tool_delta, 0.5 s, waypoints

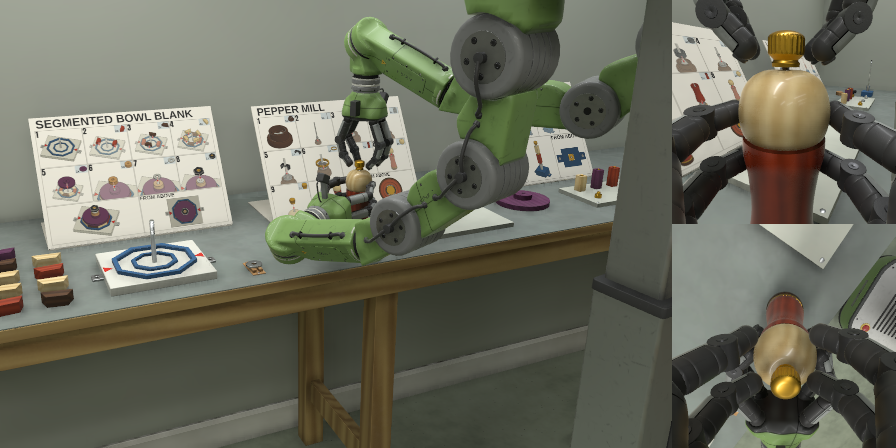R 66 410 1534, 0 100 0, 86 0 -51, 33, tips 18 -24 147, 18 25 147, -18 24 147, -18 -24 147. L 56 475 1517, 56 -14 82, 83 0 -56, 49, tips 19 32 146, 18 -33 146, -18 -29 146, -18 29 146. Base. Camera 603, 1 34 94, 100 -2 0

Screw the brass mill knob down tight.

R498491500500501439486t500506500i500493500m500494500r500506500 L497501499500500500485t500473491i501541482m499535486r501465486 B500500500
